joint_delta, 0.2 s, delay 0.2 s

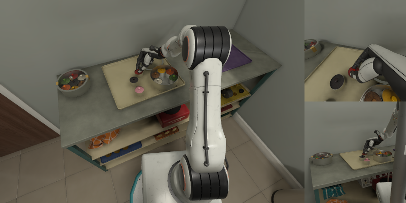R joints 2 40 89 54 51 -72, 728 184 62, -20 54 -82, 94 34 -1, 0, tips 22 50 176, 23 80 178, 9 62 97, -13 57 86, -30 56 78. Torso joints 461. Camera 14 151 716, 56 -4 -82, -8 -100 0

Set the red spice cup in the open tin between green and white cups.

R501492500492504508501t500508498i501492497m500500494r499502495l499502495
